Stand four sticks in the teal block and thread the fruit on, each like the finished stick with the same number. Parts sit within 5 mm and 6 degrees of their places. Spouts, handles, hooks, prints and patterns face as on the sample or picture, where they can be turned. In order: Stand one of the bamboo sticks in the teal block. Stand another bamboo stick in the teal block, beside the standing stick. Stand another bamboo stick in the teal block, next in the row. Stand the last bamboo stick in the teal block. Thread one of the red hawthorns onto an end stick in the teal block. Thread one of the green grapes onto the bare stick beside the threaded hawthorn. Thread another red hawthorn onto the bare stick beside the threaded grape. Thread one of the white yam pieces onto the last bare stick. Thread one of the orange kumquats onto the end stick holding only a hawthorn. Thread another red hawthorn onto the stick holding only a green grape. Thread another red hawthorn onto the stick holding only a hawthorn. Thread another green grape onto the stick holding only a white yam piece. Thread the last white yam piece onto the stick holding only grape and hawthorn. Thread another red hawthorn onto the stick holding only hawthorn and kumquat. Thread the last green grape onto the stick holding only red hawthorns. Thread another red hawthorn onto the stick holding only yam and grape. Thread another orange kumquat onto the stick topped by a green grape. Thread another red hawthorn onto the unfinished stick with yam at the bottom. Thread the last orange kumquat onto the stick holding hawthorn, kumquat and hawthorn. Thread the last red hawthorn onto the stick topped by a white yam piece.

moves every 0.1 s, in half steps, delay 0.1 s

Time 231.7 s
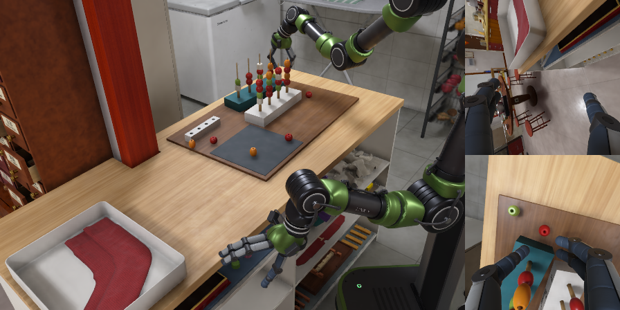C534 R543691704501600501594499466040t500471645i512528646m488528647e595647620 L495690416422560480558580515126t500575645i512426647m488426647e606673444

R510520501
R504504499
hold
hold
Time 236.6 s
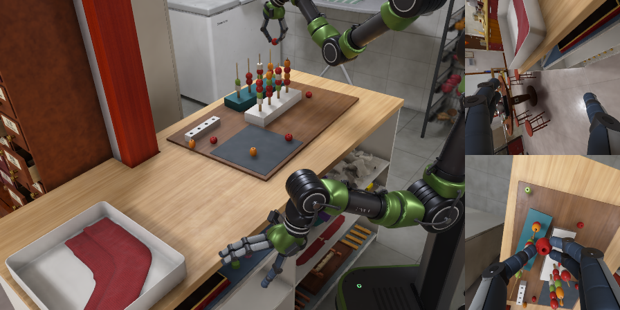C534 R532653691500600500594500465018t500483645i512519647m488517646e587642621 L495690416422560480558580515126t500575645i512426647m488426647e606673444

R475508512
R482512507
R490514504
R497514500
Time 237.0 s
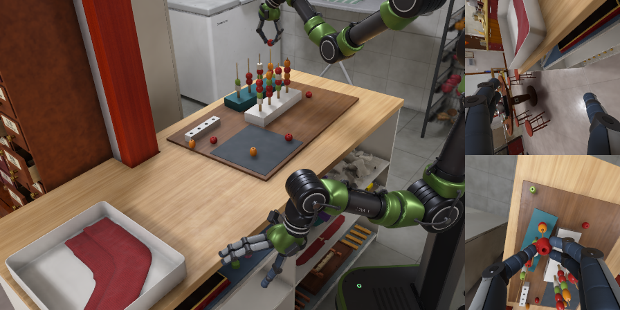C534 R528655693500600500594500465018t500483645i512519647m488517646e585640622 L495690416422560480558580515126t500575645i512426647m488426647e606673444

R501514499
R503516497
R503520497
R503522497
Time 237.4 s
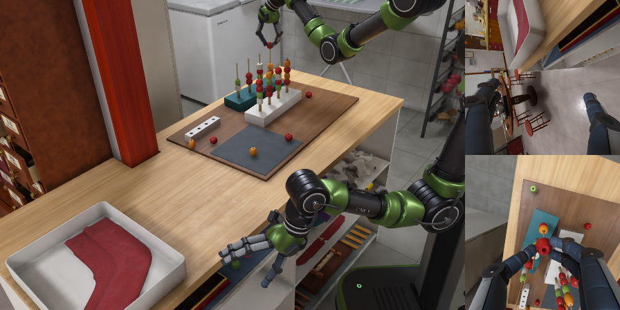C534 R528658693500600500594500465018t500483645i512519647m488517646e585640621 L495690416422560480558580515126t500575645i512426647m488426647e606673444

R503528497
R503538497t500506498
R501550499t500507498i500494499m500495499
R500554500t500509497i500493498
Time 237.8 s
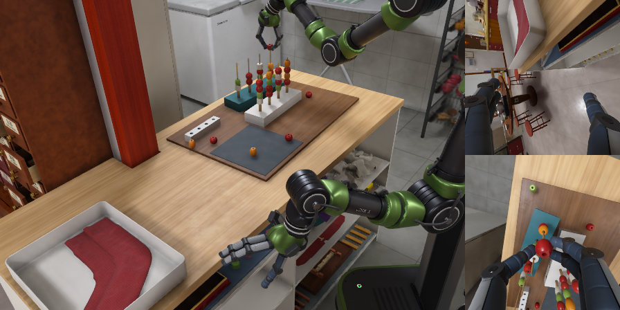C534 R528662693500600500594500465018t500483645i512520647m488517646e586642620 L495690415422560480558580515126t500575645i512426647m488426647e606673444

R501552499t500506498i500493498m500496499
R503548497t500505499i500496499m500497500
R504544496t500503499
R503540497t500499503i500499502m500499502
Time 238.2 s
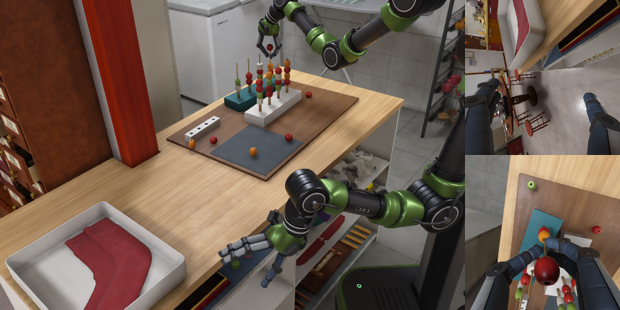C534 R528671693500600500594500465003t500492643i512512645m488512645e587645618 L495690416422560480558580515126t500575645i512426647m488426647e606673444

R501528499t500499503i500499502m500499502
Ri500498501m500498501
Rt500503500i500496500m500495500
R503496497t500504500i500495500m500495500
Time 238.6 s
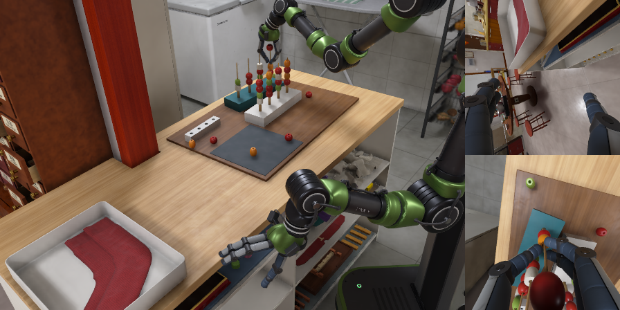C534 R528676693500600500594500465001t500492645i512510646m488509647e588646617 L495690416422560480558580515126t500575645i512426647m488426647e606673444

Rm500495500
Ri500495500
Rt500503499i500498499m500497499
Rt500506497i500496498m500496498
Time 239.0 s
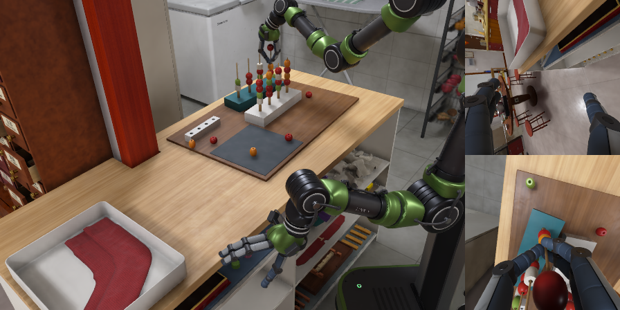C534 R528676693500600500594500465000t500495645i512506647m488505647e588646616 L495690416422560480558580515126t500575645i512426647m488426647e606673444

Rt500501499i500501499m500500499
Rt500488501i500511501m500511501
Rt500479501i500521501m500514500
Rt500480500m500522500
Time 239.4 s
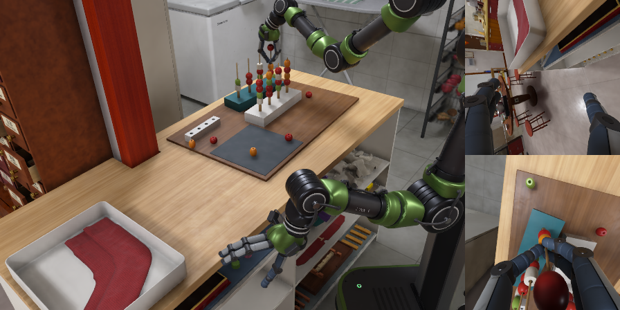C534 R528676693500600500594500465010t500486646i512514647m488512647e588646616 L495690416422560480558580515126t500575645i512426647m488426647e606673444

Rt500484500i500514500m500516500
hold
Rt500496500
hold
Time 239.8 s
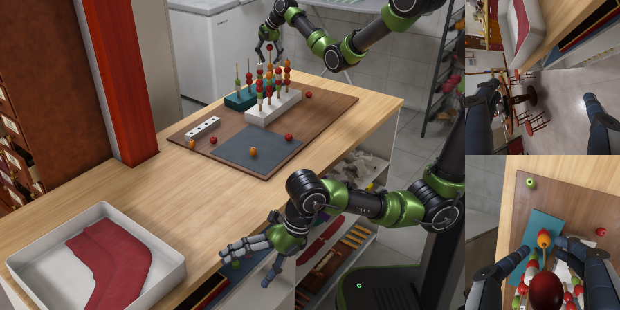C534 R528676693500600500594500465040t500471646i512528647m488528647e588646616 L495690416422560480558580515126t500575645i512426647m488426647e606673444

R500492494504500499500
R500482489508500497500
R498470484517500491500
R500460483527500487500
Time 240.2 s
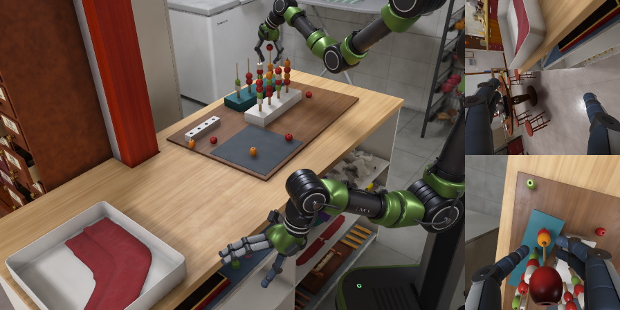C534 R528674692501600504594500465040t500471645i512528647m488528647e587647615 L495690416422560480558580515126t500575645i512426647m488426647e606673444

R500452483534500483500
R500446483539500480500
R498444484544500478500
R498446487544500478500
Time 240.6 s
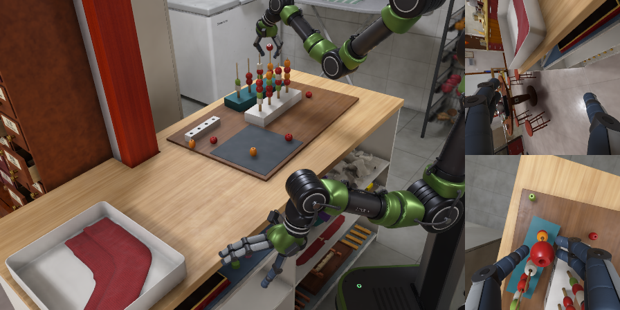C534 R527666690512596525593498464040t500471645i512528647m488528647e585651609 L495690416422560480558580515126t500575645i512426647m488426647e606673444

R500452492542500480500
R500460494535500481500
R501472496524500487500
R500482497513500493500
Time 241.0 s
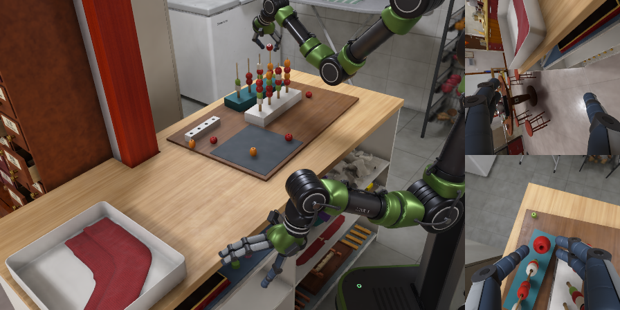C534 R527659690522587544593495464040t500471645i512528647m488528647e582653604 L495690416422560480558580515126t500575645i512426647m488426647e606673444

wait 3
R503498497
hold
R503500497t500501500i500499500
R501502501t500504499i500497499m500497499
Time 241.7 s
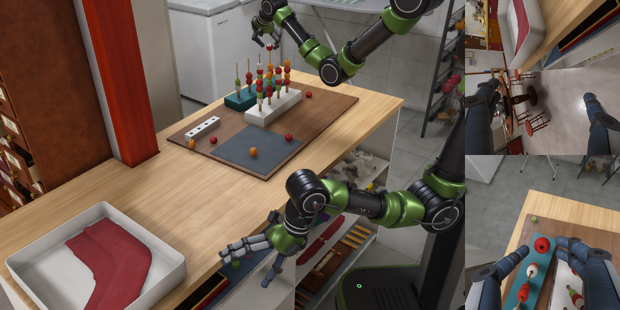C534 R527658690523586546593495464040t500471645i512528647m488528647e582653603 L495690416422560480558580515126t500575645i512426647m488426647e606673444

R501504501t500504500i500496500m500496500
R501502501t500503500i500497500m500497500
Rt500500501i500500501m500500501
Rt500500501i500499500m500499500
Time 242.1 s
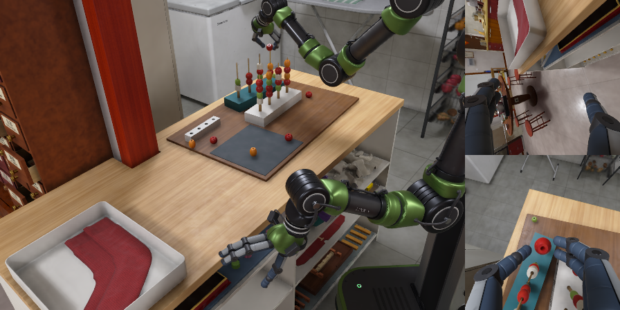C534 R527659690523586546593495464033t500474645i512525647m488525647e582653603 L495690416422560480558580515126t500575645i512426647m488426647e606673444

hold
Rt500501500i500499500
Rt500503499i500498500m500498500
Rt500507499i500495500m500495500
Ri500495500
Rt500505500i500495500m500495500
Rt500504500i500495500m500495500
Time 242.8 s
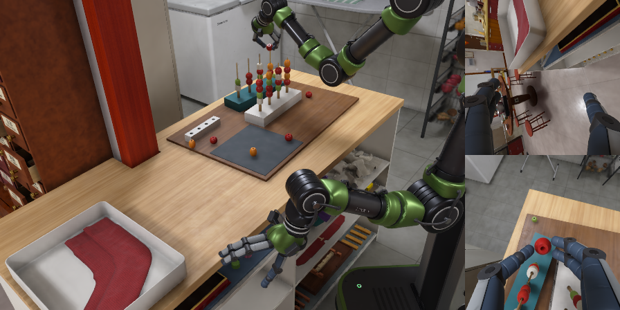C534 R527659690523586546593495464023t500480645i512520647m488521647e582653603 L495690416422560480558580515126t500575645i512426647m488426647e606673444

Rt500504500i500495500m500495500
Rt500502500i500495500m500495500
Ri500498499m500499499
Rt500505498i500497498m500497498
Rt500509497i500495498m500495498
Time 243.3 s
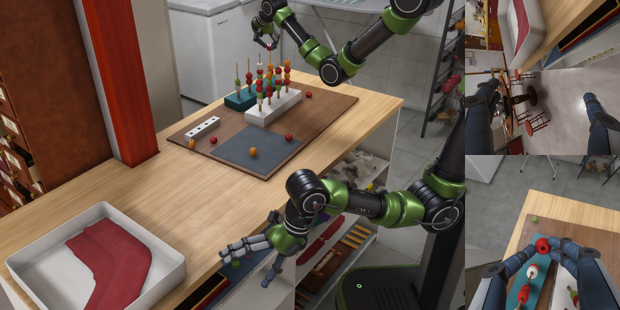C534 R527659690523586546593495464018t500482646i512517647m488517647e582653603 L495690416422560480558580515126t500575645i512426647m488426647e606673444

Rt500509496i500494498
R501498499497500503500t500508497i500493498m500494498
R503496500493500504500
R506496503486500509500
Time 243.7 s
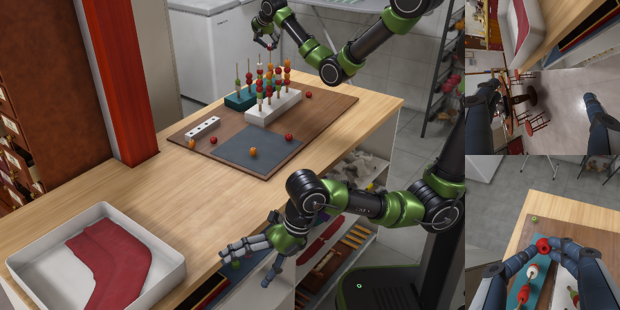C534 R527659690523586546593495464015t500485644i512517646m488517646e582653603 L495690416422560480558580515126t500575645i512426647m488426647e606673444

R507494507478500512500
R507496510470500516500
R507496510466500517500
R509496508468500516500
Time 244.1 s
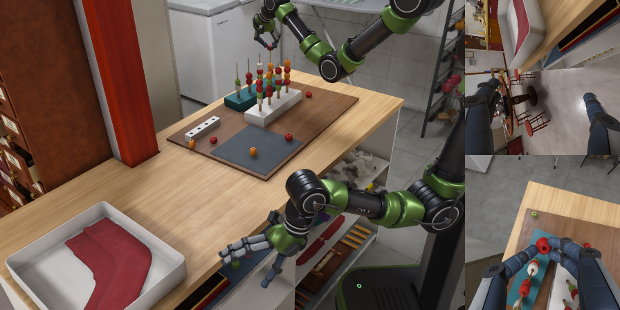C534 R527659691516593534593497464014t500485644i512516646m488515646e583649609 L495690416422560480558580515126t500575645i512426647m488426647e606673444

R507498507469500515500
R506498506475500512500
R504500504482500510500
hold
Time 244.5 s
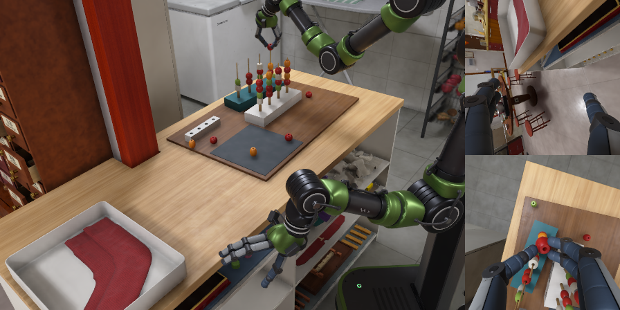C534 R528658692509598518594498465013t500485644i512516646m488515646e584645615 L495690416422560480558580515126t500575645i512426647m488426647e606673444

hold
R503500497
hold
hold
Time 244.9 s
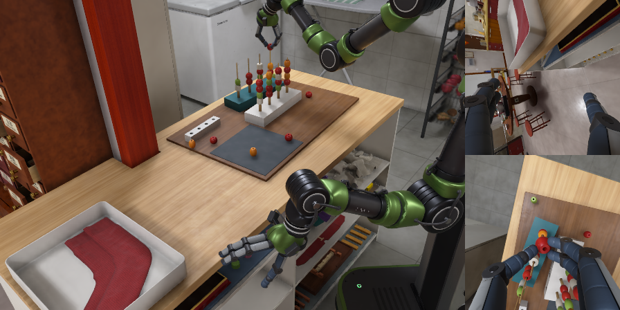C534 R528658692507599515594499465013t500485644i512516646m488514645e584645616 L495690416422560480558580515126t500575645i512426647m488426647e606673444

R501498499494500497500
R500498500487500496500
R500496503479500493500i500492497m500497499
R499496504472500492500
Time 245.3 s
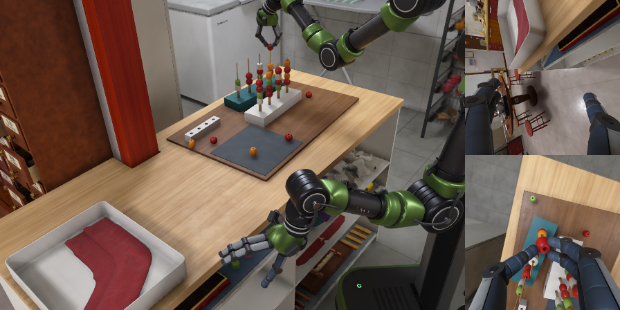C534 R528658692508599512594497465013t500485644i512516646m488514645e583644617 L495690416422560480558580515126t500575645i512426647m488426647e606673444

R499496504467500490500
R500498503469500492500
R500498500474500495500
R501498499482500496500
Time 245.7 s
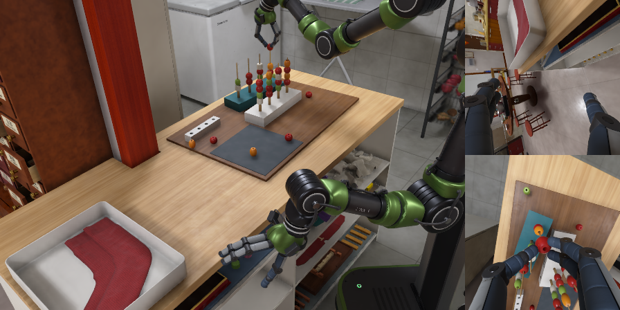C534 R527658693513599493593485467013t500485644i512516646m488514645e580633625 L495690416422560480558580515126t500575645i512426647m488426647e606673444

Rt500504499i500494498m500499500
R501496499496500499500t500503499m500500501
hold
hold
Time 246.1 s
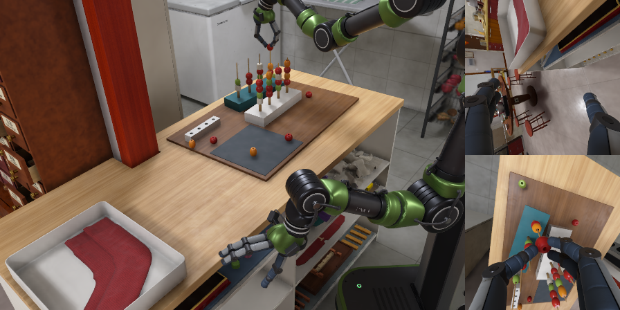C534 R527658693515598487593481468013t500485644i512516646m488514646e580630626 L495690416422560480558580515126t500575645i512426647m488426647e606673444

hold
R504504499
R504510499
R504514499
R501516499
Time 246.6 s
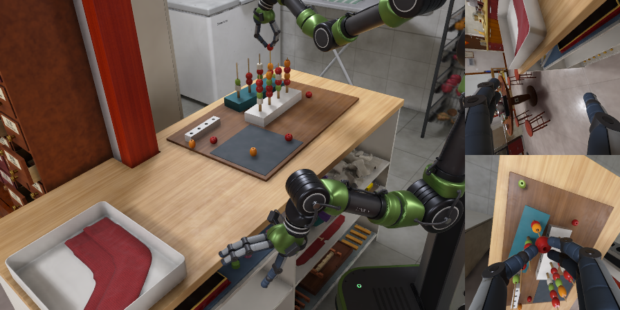C534 R527658693515598487593482468013t500485644i512516646m488514646e580630626 L495690416422560480558580515126t500575645i512426647m488426647e606673444

hold
R501512499
Rt500502500m500499499
hold
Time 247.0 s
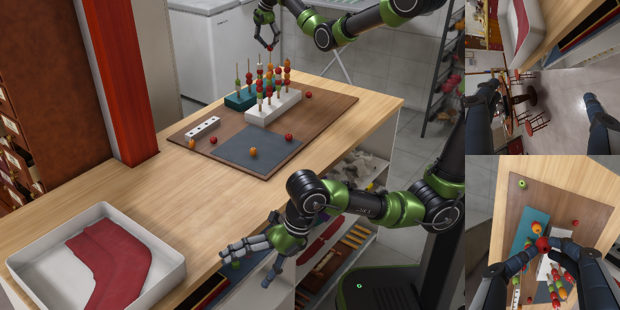C534 R527659693515598487593482468013t500485644i512517646m488515646e580630626 L495690415422560480558580515126t500575645i512426647m488426647e606673444

hold
hold
R503510497
R504514499
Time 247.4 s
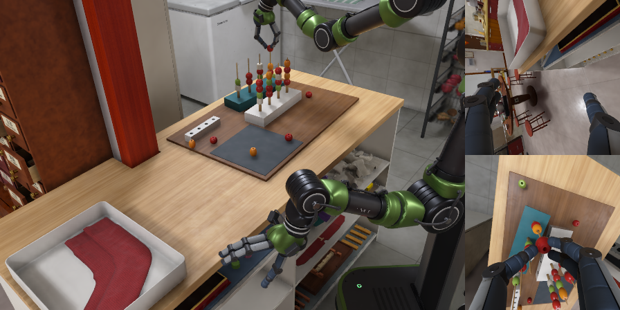C534 R527660693515598487593481468014t500485645i512516646m488515646e580630626 L495690415422560480558580515126t500575645i512426647m488426647e606673444

R504518499
R504520499
R503518497
hold
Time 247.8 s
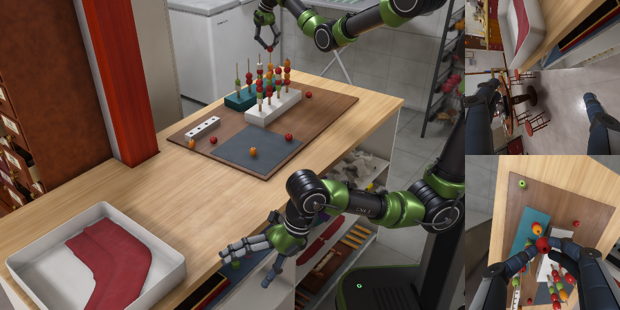C534 R528661693515598487593482468014t500485644i512516646m488515646e580631626 L495690415422560480558580515126t500575645i512426647m488426647e606673444

hold
hold
hold
hold
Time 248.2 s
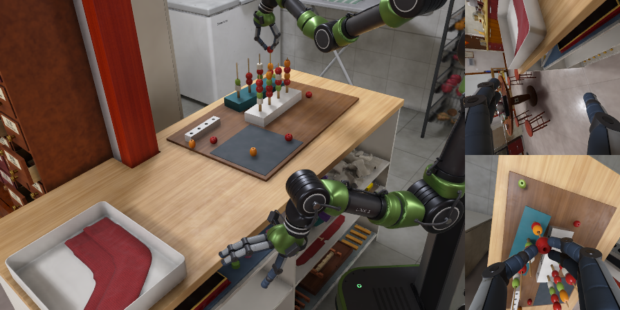C534 R527661693515598487593482468014t500485644i512516646m488515646e580631626 L495690415422560480558580515126t500575645i512426647m488426647e606673444

R503516497
R503524497
R503532497
R503542497i500495499
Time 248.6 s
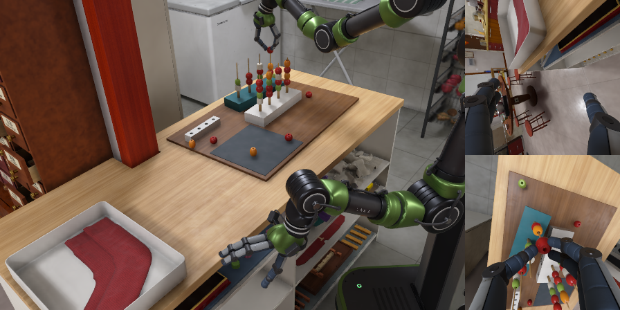C534 R527662693515598487593482468014t500485644i512516646m488515646e580631626 L495690415422560480558580515126t500575645i512426647m488426647e606673444

R503552497
R503564497
R503566497
R504564499
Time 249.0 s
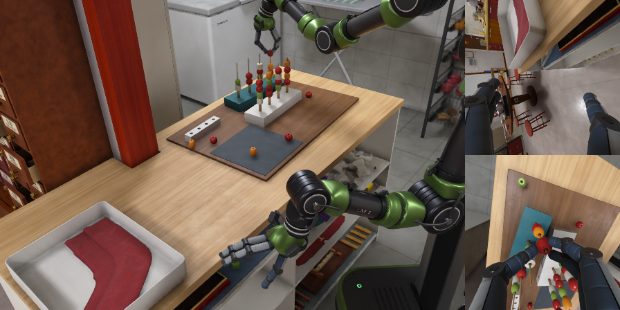C534 R527666693515598488593482467014t500485644i512517646m488516646e580632625 L495690415422560480558580515126t500575645i512426647m488426647e606673444

R504556499
R504548499
hold
R504528496
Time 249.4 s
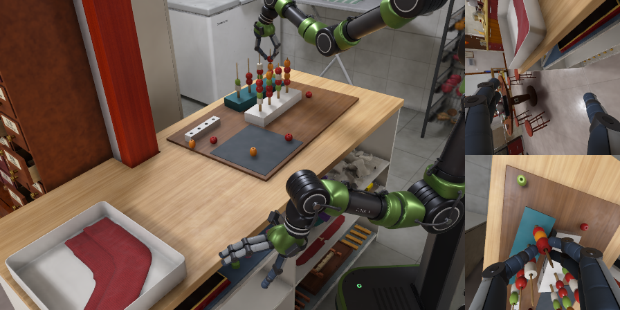C534 R527673693515598488593482468014t500485644i512517646m488516646e581634624 L495690415422560480558580515126t500575645i512426647m488426647e606673444

hold
hold
hold
R504512499i500496500
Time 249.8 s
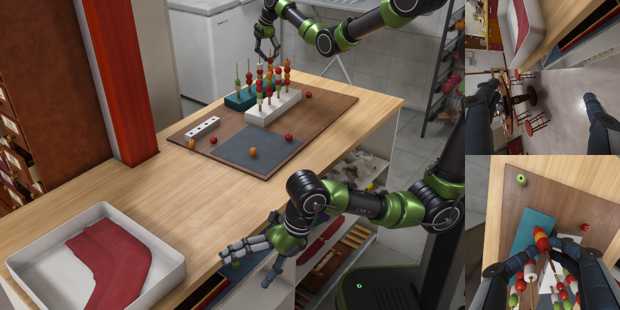C534 R527674693515598488593482468014t500485644i512517646m488516646e581635624 L495690415422560480558580515126t500575645i512426647m488426647e606673444

R504504499t500501500i500499500m500499500
R504498499t500499500i500501500m500501500
R503496500t500498500i500502500m500502500
R509492511503498500500t500496500i500503500m500504500
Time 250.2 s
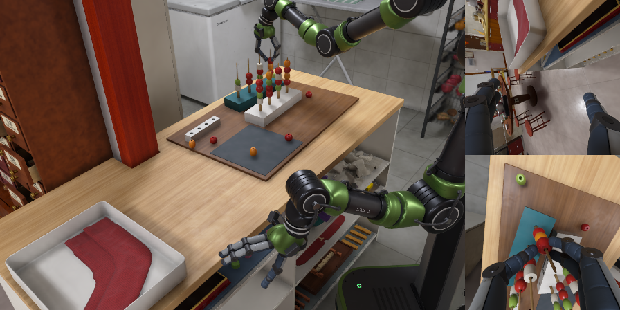C534 R528674693515598487593481468015t500485644i512518646m488516646e581635624 L495690415422560480558580515126t500575645i512426647m488426647e606673444

R516492524507496501500t500495500i500504500m500505500
R522498546517490503500t500488500i500511500m500511500
R523510565525486503500t500490501i500508501
R519526578531482502500m500506501
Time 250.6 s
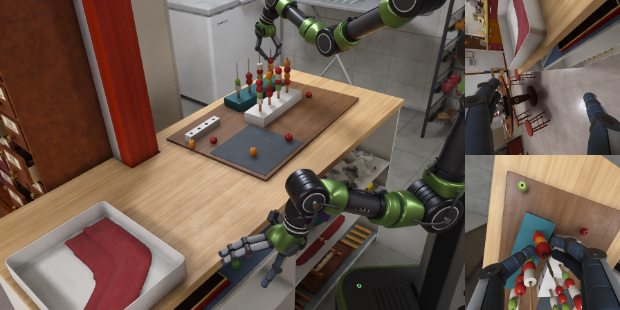C534 R529673697515598491594483469027t500478645i512523646m488522646e582634625 L495690416422560480558580515126t500575645i512426647m488426647e606673444

R516540580535480501500t500497501
R511554575537478502500
R511566566540476502500t500499500
R511576555538476504500
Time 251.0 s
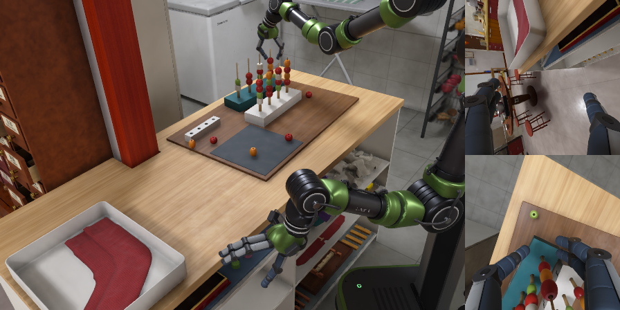C534 R532681712514598514597489478040t500471646i512529647m488528647e585634626 L495690416422560480558580515126t500575645i512426647m488426647e606673444

R512580548535480504500
R510572538528484503500
R507556527518490501500
R506534514511494500500
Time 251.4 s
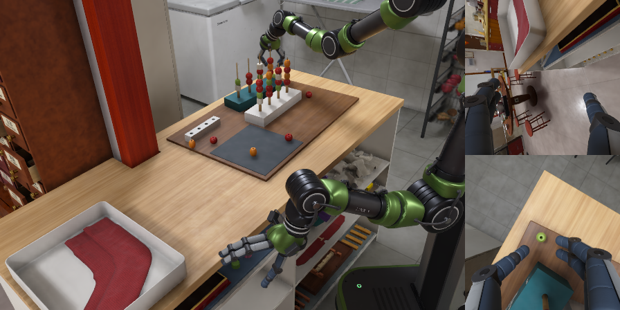C534 R533694721510594533599494488040t500471645i512529647m488528647e587638625 L495690416422560480558580515126t500575645i512426647m488426647e606673444

hold
hold
hold
hold
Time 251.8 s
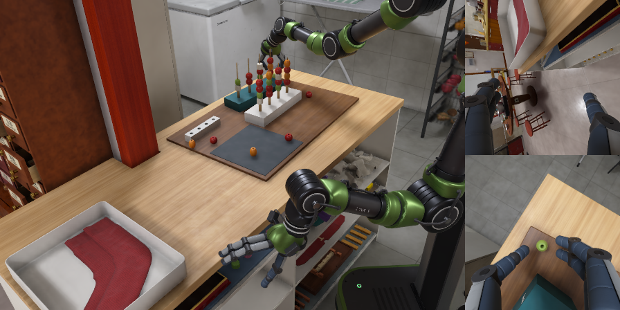C534 R534697723509593536599494490040t500471645i512529647m488528647e587638625 L495690416422560480558580515126t500575645i512426647m488426647e606673444

hold
hold
R500498497
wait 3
R501510499t500504500i500495500m500495500
R503522497501498501500t500505500i500494500m500494500
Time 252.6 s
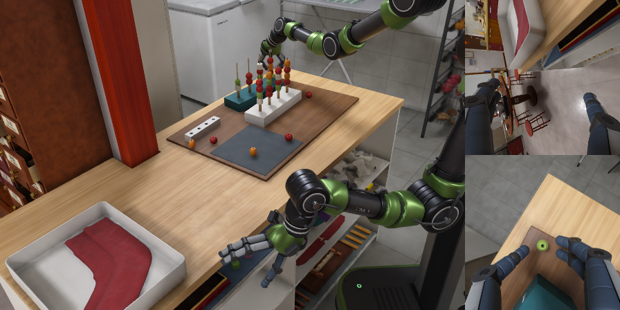C534 R533697722509593536599494489040t500471645i512529647m488528647e587638625 L495690416422560480558580515126t500575645i512426647m488426647e606673444

R503536497t500505500
R504540499t500504499i500497499m500497499
R504534499t500501500m500499500
R501526499
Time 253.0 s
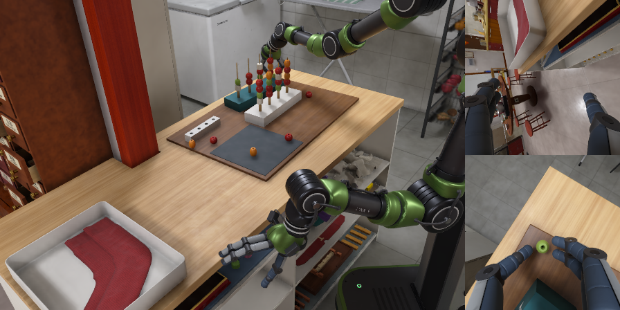C534 R533703723509593537599495490029t500476645i512523647m488522646e587638625 L495690416422560480558580515126t500575645i512426647m488426647e606673444

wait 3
R503498497
hold
hold
Rt500505500i500496501m500495500
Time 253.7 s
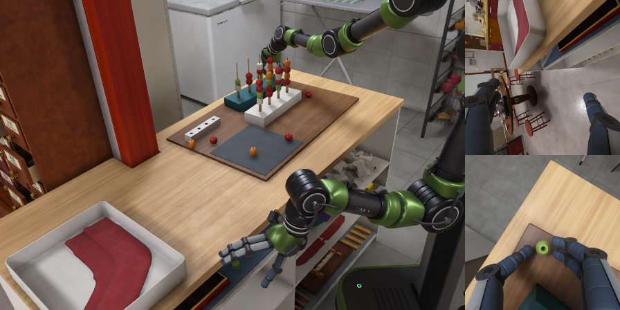C534 R533706723509593537599495490029t500476645i512522646m488522647e587637626 L495690416422560480558580515126t500575645i512426647m488426647e606673444

hold
Rt500505500i500496500m500494500
Rt500505500i500494500m500494500
Rt500505500i500494500m500494500
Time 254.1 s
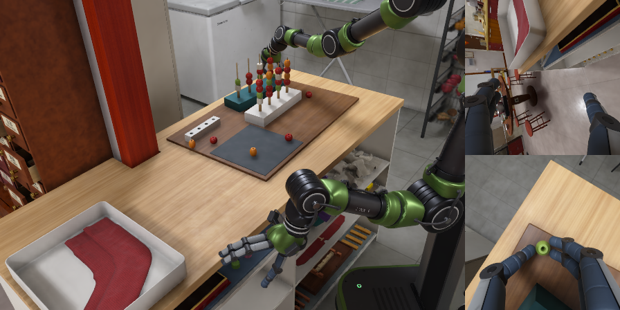C534 R533706723509593537599495490018t500482645i512518647m488517647e587637626 L495690416422560480558580515126t500575645i512426647m488426647e606673444

Rt500502500i500495500m500494500
Ri500499499m500498499
Rt500505498i500497498m500496498
Rt500509497i500495498m500495497
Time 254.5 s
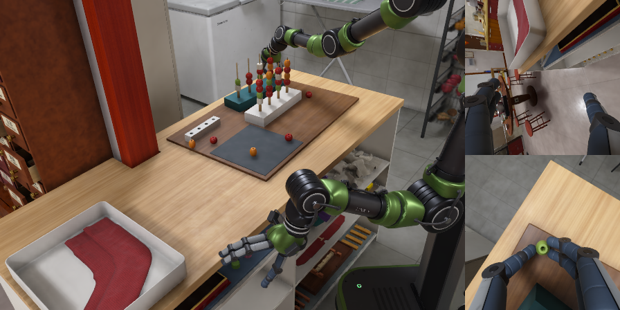C534 R533706723509593537599495490016t500482646i512515647m488515647e587637626 L495690416422560480558580515126t500575645i512426647m488426647e606673444

Rm500494498
R501488499
R501472499t500506498
R497452500
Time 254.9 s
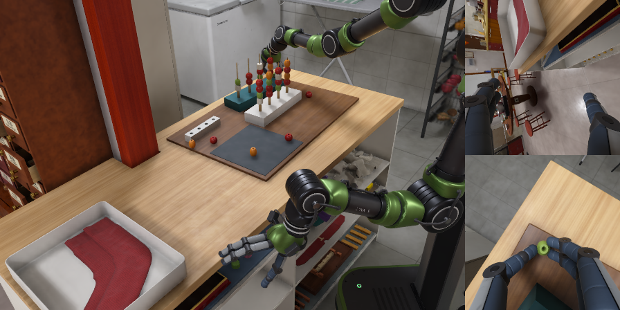C534 R533705723509593537599495490013t500484645i512515646m488515647e587637626 L495690416422560480558580515126t500575645i512426647m488426647e606673444

R490434504499502501500
R476420499499504501500
R457408486500506500500
R443404467500506500500
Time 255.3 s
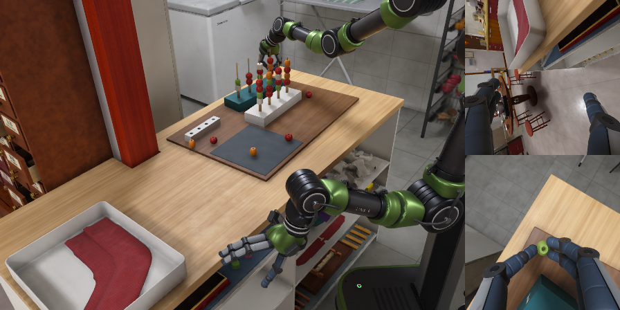C534 R531695723508593536599495489013t500484645i512515646m488514647e586636626 L495690416422560480558580515126t500575645i512426647m488426647e606673444

R433402451500508500500
R433402437500508500500
R438402429500508500500
R448404419500508500500
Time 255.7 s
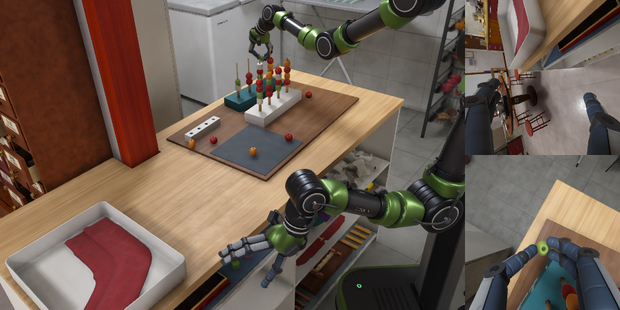C534 R518677714510593536599495485013t500484645i512515646m488514647e580637621 L495690416422560480558580515126t500575645i512426647m488426647e606673444

R457404413500508500500
R465406407500508500500
R472412400500508500500
R478422394500508500500
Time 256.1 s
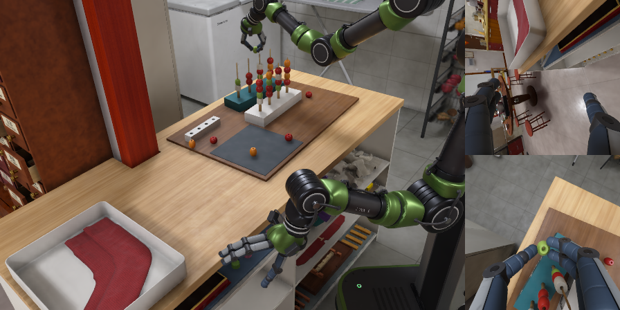C534 R512662699512593536598495480013t500484645i512515646m488514647e575640614 L495690416422560480558580515126t500575645i512426647m488426647e606673444

R483438388
R489456397500506500500
R493470415
R498482442499502499500
